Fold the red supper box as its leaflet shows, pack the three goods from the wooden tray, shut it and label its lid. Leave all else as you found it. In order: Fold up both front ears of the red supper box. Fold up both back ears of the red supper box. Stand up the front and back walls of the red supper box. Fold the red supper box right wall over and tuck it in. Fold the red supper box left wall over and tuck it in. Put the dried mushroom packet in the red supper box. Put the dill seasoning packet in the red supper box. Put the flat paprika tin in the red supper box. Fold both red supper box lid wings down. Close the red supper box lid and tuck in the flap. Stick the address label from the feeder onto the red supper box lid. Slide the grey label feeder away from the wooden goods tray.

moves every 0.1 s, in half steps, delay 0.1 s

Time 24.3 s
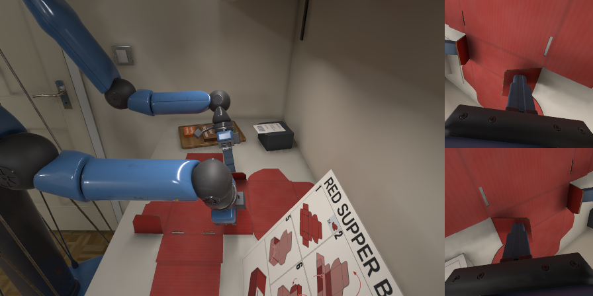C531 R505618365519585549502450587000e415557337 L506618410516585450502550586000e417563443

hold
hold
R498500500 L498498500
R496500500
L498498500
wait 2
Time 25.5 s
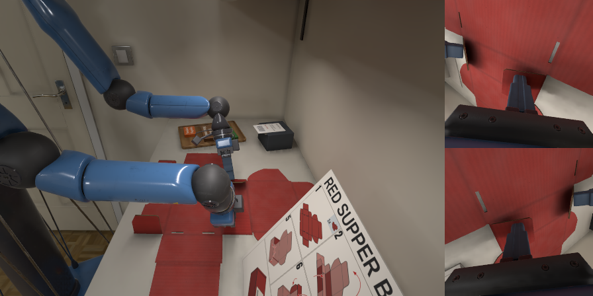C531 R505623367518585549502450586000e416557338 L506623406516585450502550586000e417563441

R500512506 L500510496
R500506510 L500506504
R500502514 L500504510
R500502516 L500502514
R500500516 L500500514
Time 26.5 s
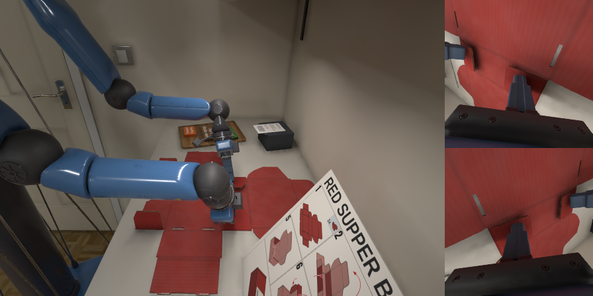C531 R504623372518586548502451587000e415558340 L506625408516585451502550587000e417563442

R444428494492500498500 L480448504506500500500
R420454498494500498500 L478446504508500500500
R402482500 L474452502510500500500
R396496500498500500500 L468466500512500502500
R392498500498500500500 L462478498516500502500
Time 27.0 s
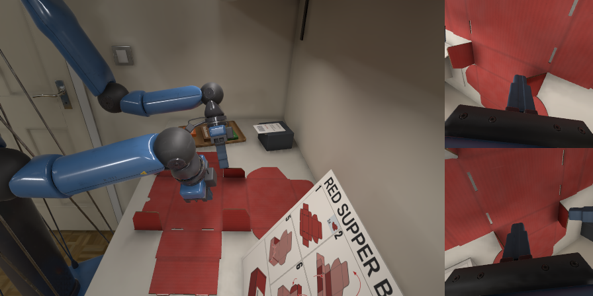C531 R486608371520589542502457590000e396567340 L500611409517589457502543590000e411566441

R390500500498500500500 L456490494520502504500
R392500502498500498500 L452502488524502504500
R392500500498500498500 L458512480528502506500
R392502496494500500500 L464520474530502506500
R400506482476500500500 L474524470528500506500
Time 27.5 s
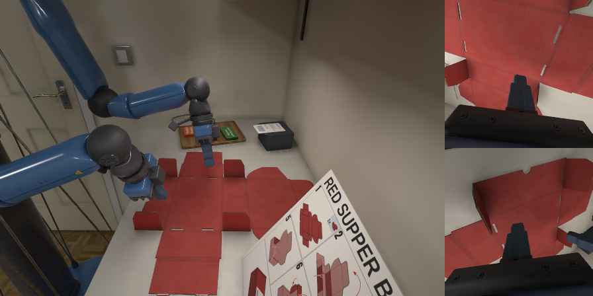C531 R457608371522589540502459591000e367574338 L488610407513596476502524597000e404568438

R412508466458500500500 L480528470526500504500
R432508458448500502500 L486522474522500504500
R450506456448500502500 L490518480518500504500
R474504472466500500500 L496510490
hold
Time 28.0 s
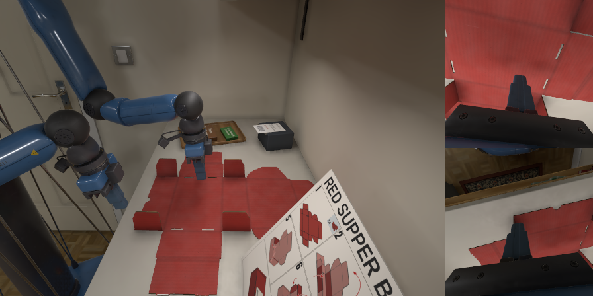C531 R435610362521598505502495600000e350573333 L483616399509600499502501600000e405567432

R500500500
hold
R500500500 L498500498500500500540
R500508500 L496512498500500500540
R502516500 L496526498500500500540
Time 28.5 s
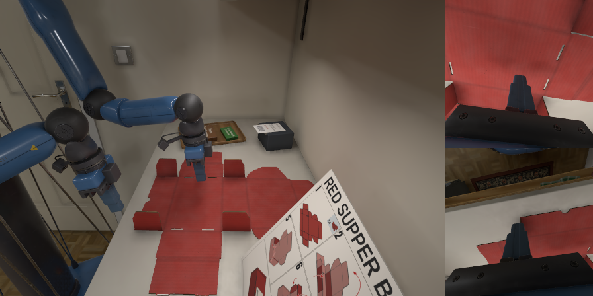C531 R434610361521598499502500600000e350573332 L483617399509600500502500600000e405567431

R502522498 L498534498500500500540
R502524498 L498534498500500500540
R504522500 L500530498500500500540
R504520500 L500526500500500500540
R502518500 L500522500500500500533
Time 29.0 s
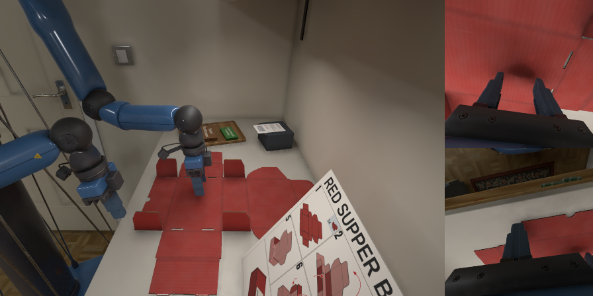C531 R435616361521598499502500600000e349572332 L482625398509600500502500600061e404567431

R500514498 L500518500
R500506500 L500518500
R500502500 L500522500
L500524500
hold
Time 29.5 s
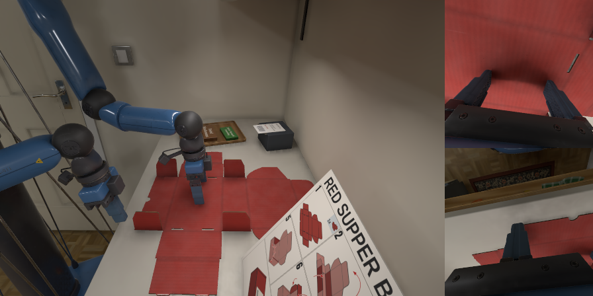C531 R435618361522598500502500600000e349572332 L482628398509600500502500600094e405567431

hold
hold
hold
R506500500
R510502498
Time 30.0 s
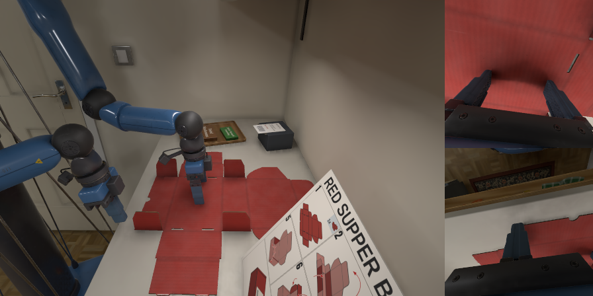C531 R435619361522598500502500600000e349572332 L482628398509600500502500600094e405567431

R510502498
hold
hold
hold
R512502500 L500524500
R520500500
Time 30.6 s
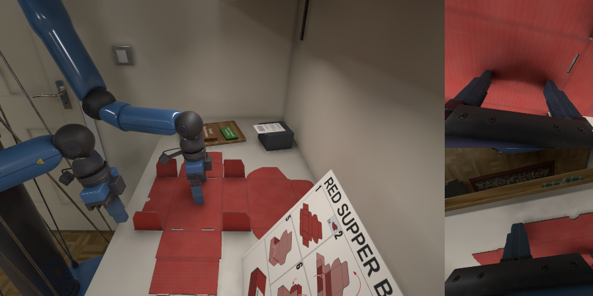C531 R435619361522598500502500600000e350572332 L482628398509600500502500600094e405567431

R526494498
R528486498
R530476500
R534472500
R544472500
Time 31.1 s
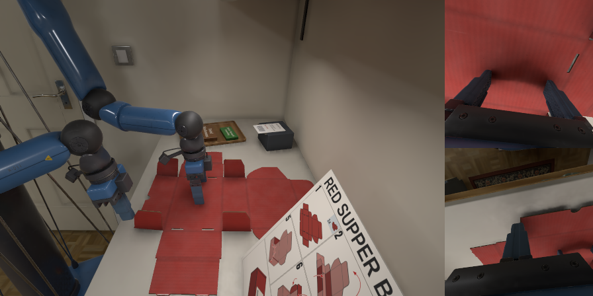C531 R440615361521598500502500600000e355573335 L482628398509600500502500600094e405567431

R550474498
R556478498
R562486500
R568492500
R572498498
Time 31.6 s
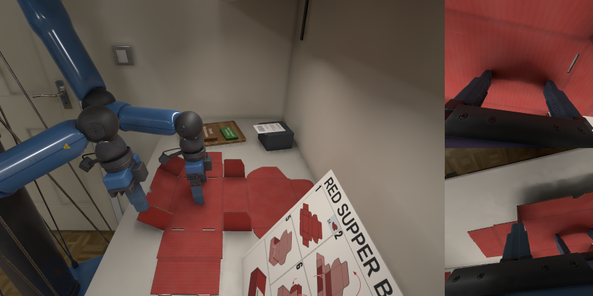C531 R452608360521598500502500600000e367574339 L482628398509600500502500600094e405567431

R574508498
R572516500
R562522498
R548522498
R528518500
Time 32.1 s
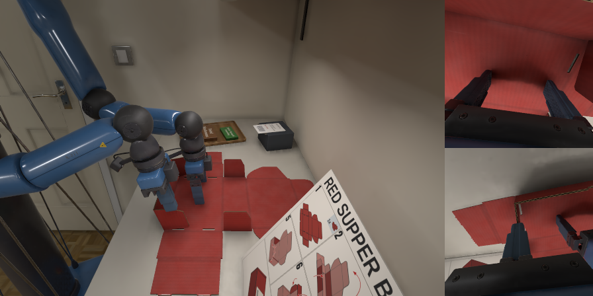C531 R469609360521598500502500600000e382571342 L482628398509600500502500600094e405567431

R516510500
R534490498
R566472498
R594476500500500498500
R612492500500500494500
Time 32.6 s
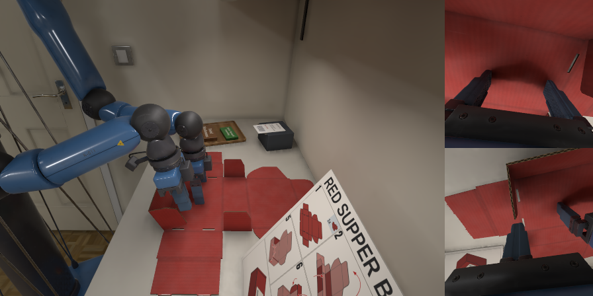C531 R479607360521598500502500600000e392569344 L482628398509600500502500600094e405567431

R618500500500500492500
R618504498500500492500
R618506500500500492500
R612508500500500490500
R588522500500500492500
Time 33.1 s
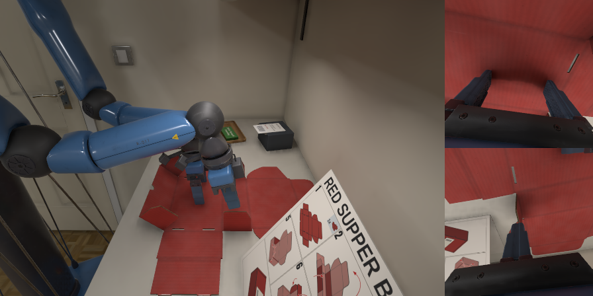C531 R510606359527596499502500600000e416556346 L482628398509600500502500600094e405567431

R558542500
R530558500500500498500
R508564500
R492546500500500498500
R486518500
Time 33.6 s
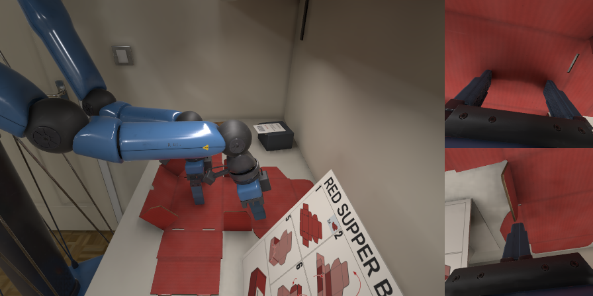C531 R523615359530595499502500600000e428546348 L482628398509600500502500600094e405567431

R484498500
R480488500
R476484500
R472478500
R466476500
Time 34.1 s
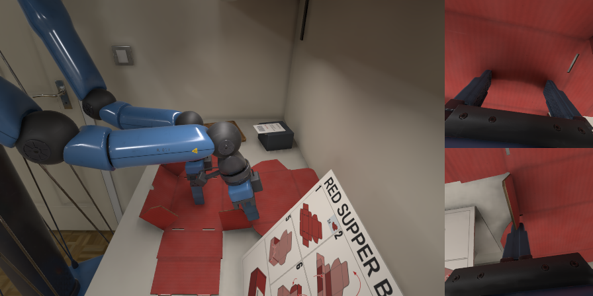C531 R518615359532595499502500600000e421552347 L482628398508600500502500600094e405567431

R458478500
R450488500
R446500500
R444510500
R444518500
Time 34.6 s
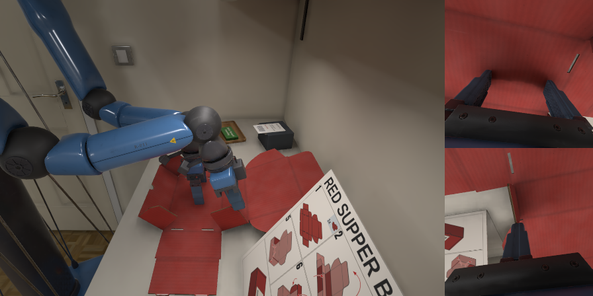C531 R508606360534594499502500600000e411560346 L482628398508600500502500600094e405567431

R446526500
R450534500
R460540500
R470542498
R486538498
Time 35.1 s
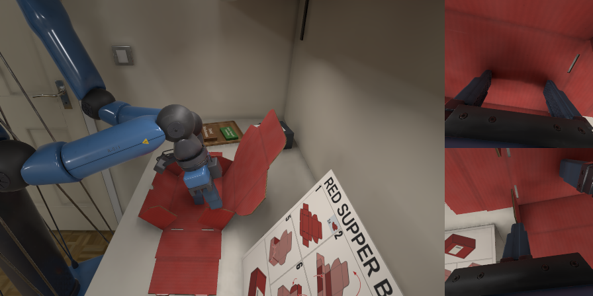C531 R495607360533594499502500600000e400566345 L482628398510600500502500600094e405567431

hold
hold
hold
R502528498500500504500
R494530498500500506500
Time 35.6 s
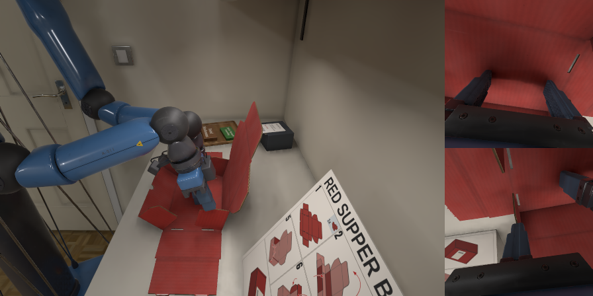C531 R492608360532595499502500600000e398566345 L482628398510600500502500600094e405567431

R490528500500500508500
R488526500500502508500
R486526500500502510500
R486526498500500510500
R494524498
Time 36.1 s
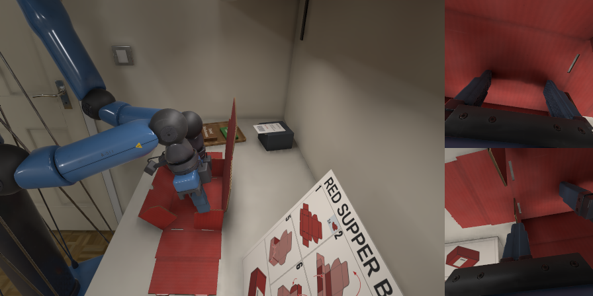C531 R488610360526597499503500600000e396567344 L482628398509600500502500600094e405567431

hold
R504516500
hold
hold
L500524502500500500463
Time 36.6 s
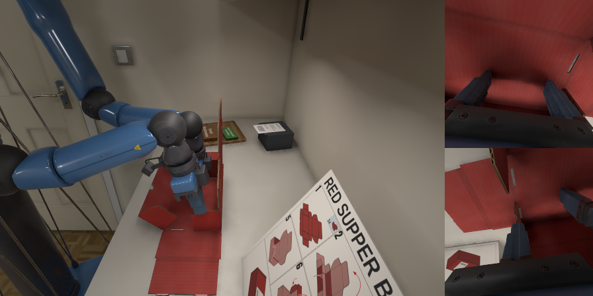C531 R486611360524597499502500600000e396567344 L482628398509600500502500600094e405567431

hold
hold
hold
hold
hold
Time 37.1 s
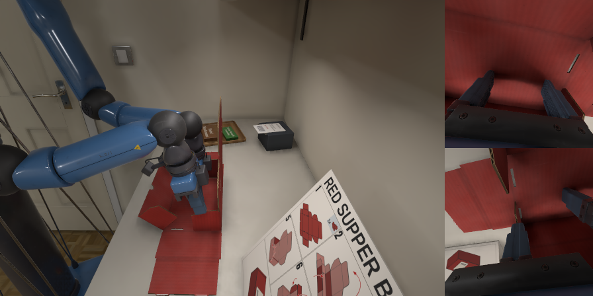C531 R486611360524597499503500600000e396567344 L482628398510600500502500600077e405567431

hold
hold
L500520502
L498488500500500496500
L496452500500500490500
L500418500500500486500
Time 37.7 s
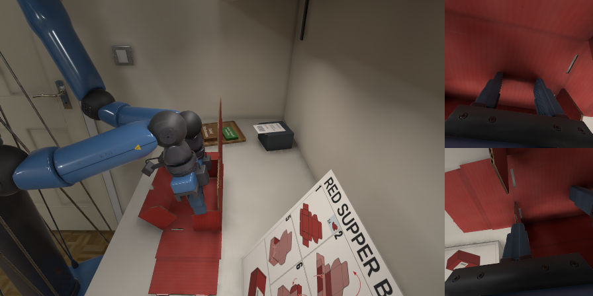C531 R486611360524597499503500600000e396567344 L481627398510599500502500600057e403568431

R500514498500500502500 L494410504500500486500
L492426518500502484500
L490450540500502482500
L488474564500500478500
L484494582500500474500
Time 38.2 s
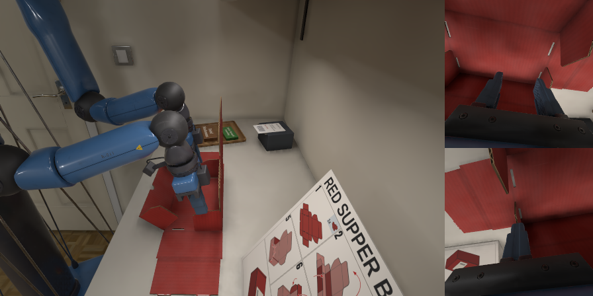C531 R487611360524597500502500600000e396567344 L479607403525597499503500600057e395571435

L476514576500500476500
L472532558500500482500
L466556532
L460576510
L460578500
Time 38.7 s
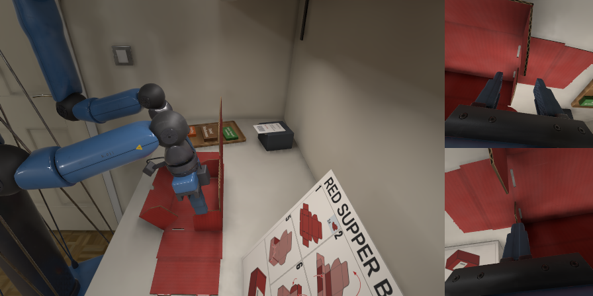C531 R487611360524597499502500600000e396567344 L472613420542591498503500600057e373574445

L468564500
L496534500
L524508500500500500500
L540500498
L542502498
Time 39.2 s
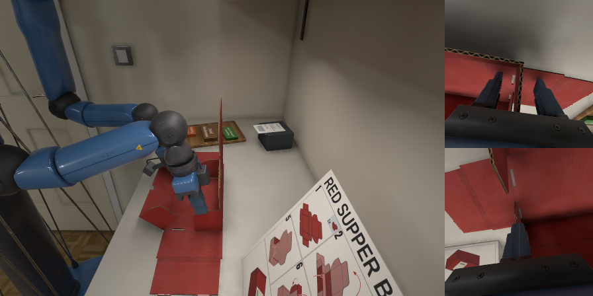C531 R487611360524597499502500600000e396567344 L468625420543591499503500600057e368573447

L540506500
L538510500
L536516500
L536520500
L534526500
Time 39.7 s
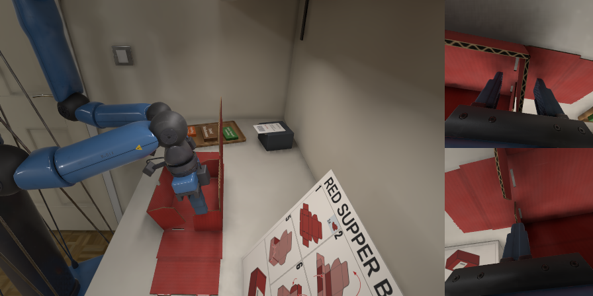C531 R487611360524597500502500600000e396567344 L478625420542591498503500600057e377573444

L530528500
L516526500
hold
L498518502
L498518502502498496500
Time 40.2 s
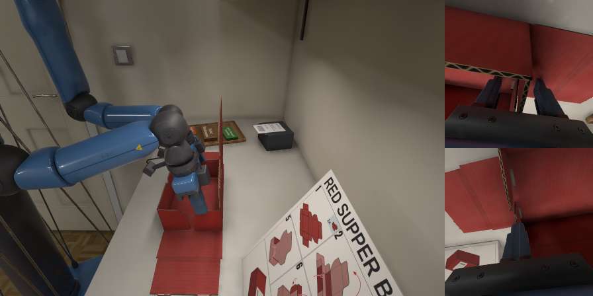C531 R487611360524597499502500600000e396567344 L485627419541591498503501600057e384573442

hold
hold
L498518498500500496460
L500518496500498496460
L500516498502498496460
L498516498
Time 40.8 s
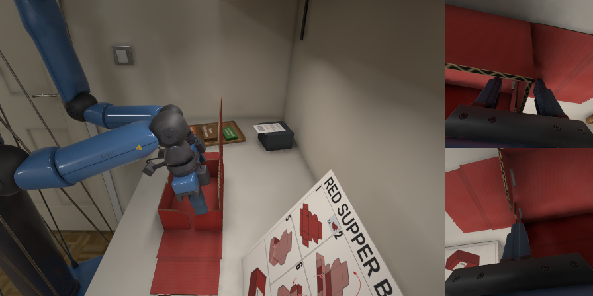C531 R487611360524597499502500600000e396567344 L485627419541591498502501600057e384573442

L498516500502500496460
L496516500502500498466
hold
hold
L496518500500498496500
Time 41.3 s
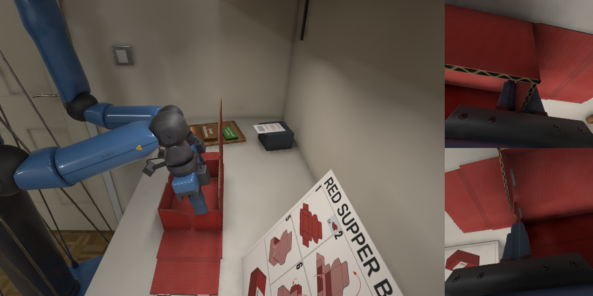C531 R487611360524597500502500600000e396567344 L485627419541591499503500600011e384573442

L496518502
hold
hold
R506482482500500494540
R508452460500500488540
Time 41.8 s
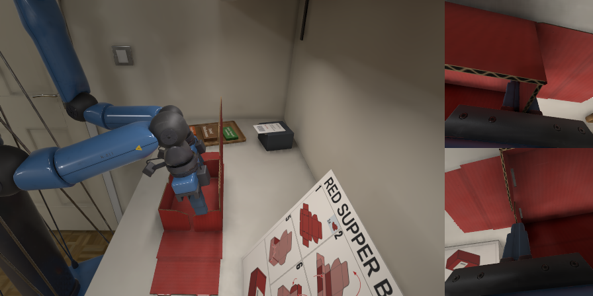C531 R487611360524597500502500600000e396567344 L485627418542591499502500600007e384573442

R498452430500500492540
R484476406500498502540
R482502394500500508540
R486522392498500508536
R486534394498500510500
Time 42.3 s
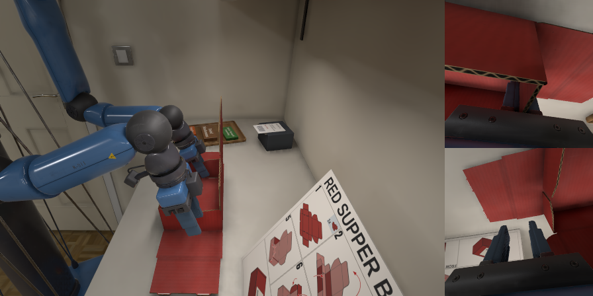C531 R484603339527596500502499600043e392569338 L485627418542591499502500600007e384573442

R486536396500500510500
R484538396500500508500
R484544404498500508500
R490550434
R496550468
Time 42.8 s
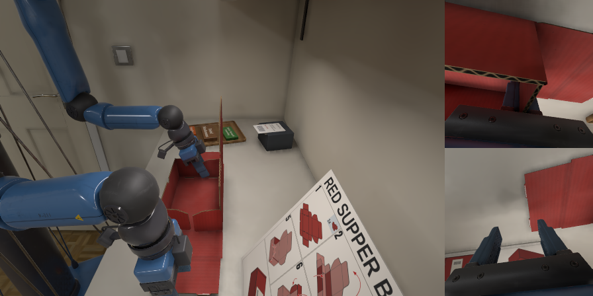C531 R479614311519598500502499600065e392569330 L485627418542591499502500600007e384573442

R500530490498500502500
hold
R502500502
hold
hold
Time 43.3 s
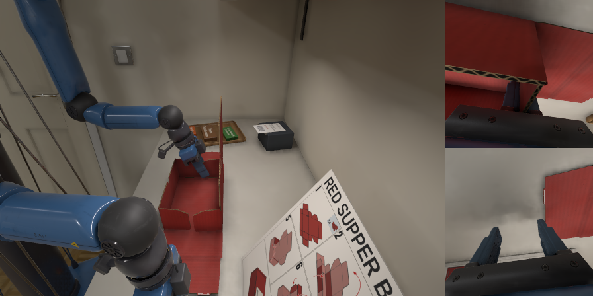C531 R479621306517598500501500600065e392568329 L485627418542591499502500600006e384573442

hold
R500500504
hold
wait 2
R504518504
R506536504
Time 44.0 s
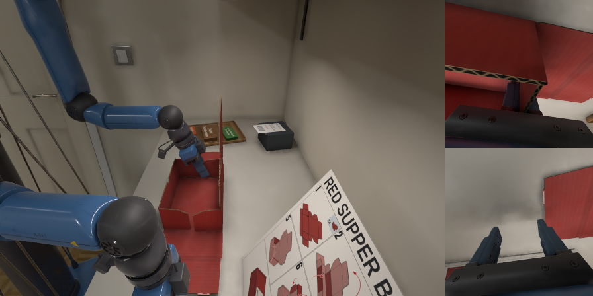C531 R478621306517598499502500600065e392569329 L485627418542591499502500600006e384573442

R504538504
R502528502
R502516506
R502506510
R502500518
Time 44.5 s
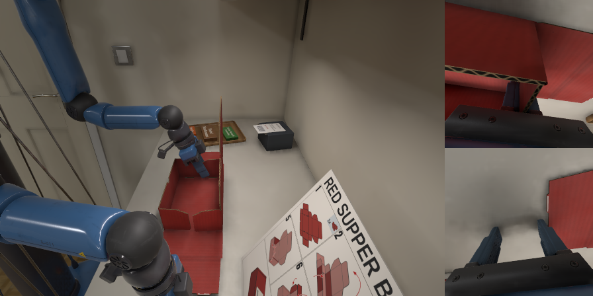C531 R479629307517598500502500600065e392568329 L485627419542591499502500600006e384573442

R502500522
R502500516
R500498512
R500490508
R500480510506498500500
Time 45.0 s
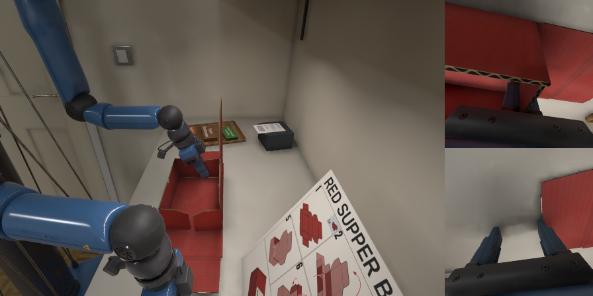C531 R479628310518598499502501600064e392569330 L485627419542591499502500600006e384573442

R502476514518500498500
R502478518530500496500
R502482524538500496500
R502482530538500496500
R502482538536500496500
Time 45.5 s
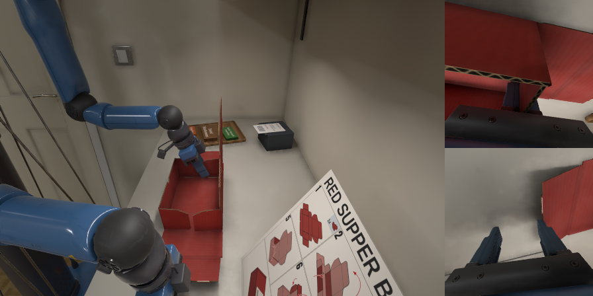C531 R479622312520597517502483598064e392568328 L485627419542591499502500600006e384573442

R502484546530500496500
R500490554522500498500
R500492554514500500500
R502498550
R502508542500500500500
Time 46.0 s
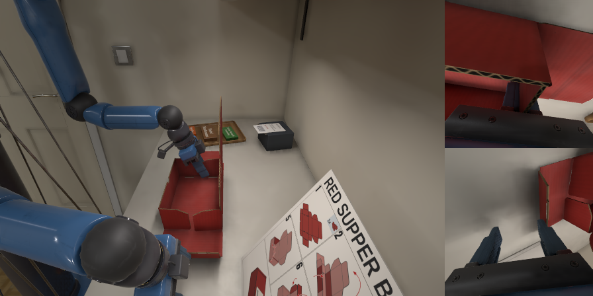C531 R479618323523589539501460592065e391569328 L485627419542591499501500600006e384573442

R502524526490498502500
R502536508482498504500
R504530500476500504500
R502522498474500502500
R502518500474498502500
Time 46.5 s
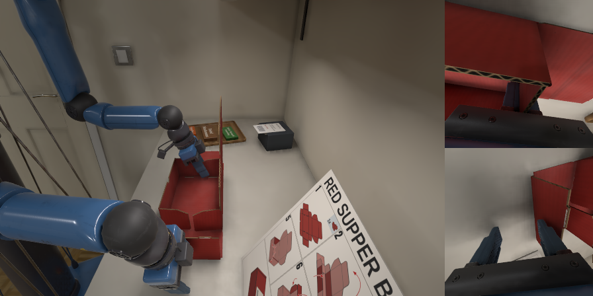C531 R479623329521593529502470595065e390569331 L485627419542591499502500600006e384573442

R502518500472500504500
R502518498468500504500
R502518498468500504500
R502512500478500502500
hold
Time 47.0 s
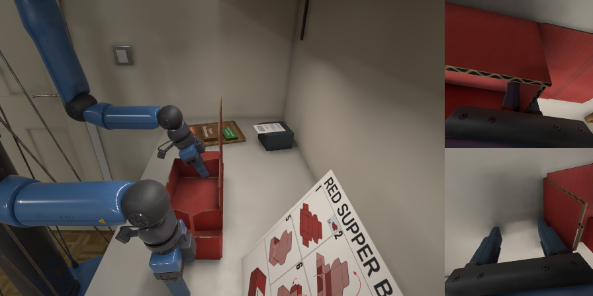C531 R479628328518598504501496600065e390570335 L485627419542591499502500600006e384573442

hold
hold
R502504512
R500504522
hold
